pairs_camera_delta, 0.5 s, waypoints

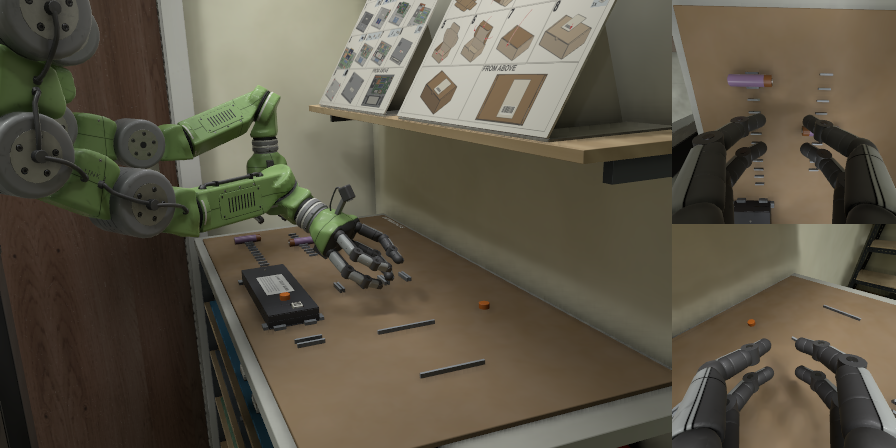R 83 77 1033, 76 56 -34, -53 24 -81, 26, tips 19 -21 146, 18 21 147, -18 21 147, -18 -20 146. L -153 -22 1447, 5 97 25, 95 -13 29, 40, tips 18 28 146, 18 -28 147, -18 -28 147, -18 28 146. Base. Camera 1279, -5 -97 -25

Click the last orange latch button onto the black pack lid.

R: position x=+152 y=+7 z=-7 rotation rx=+0.2 ry=-0.5 rz=-0.3 grip=+2 thumb thumb_x=+0 thumb_y=-1 thumb_z=+0 index index_x=+0 index_y=+1 index_z=+0 middle middle_x=+0 middle_y=+1 middle_z=+0 ring ring_x=+0 ring_y=-1 ring_z=+0 | L: position x=+0 y=+0 z=+0 grip=-1 thumb thumb_x=+0 thumb_y=+0 thumb_z=+0 index index_x=+0 index_y=+0 index_z=+0 middle middle_x=+0 middle_y=+0 middle_z=+0 ring ring_x=+0 ring_y=+0 ring_z=+0 | base forward=+0 left=+0 turn_left=+0.0
